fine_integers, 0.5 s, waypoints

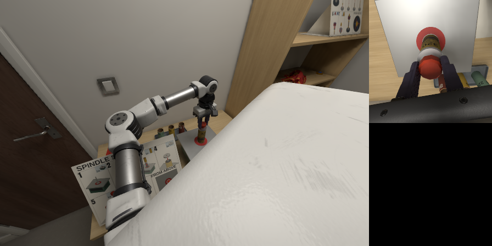R 488 -499 260, 0 -1 -100, 27 96 -1, 34. Base. Camera 227 -62 704, 51 -56 -66, -74 -67 0
48823,-49852,26016,4247,31123,-108,3354,0,0,0

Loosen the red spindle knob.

48901,-49794,26020,-12910,28737,-45,2390,4,-7,-1
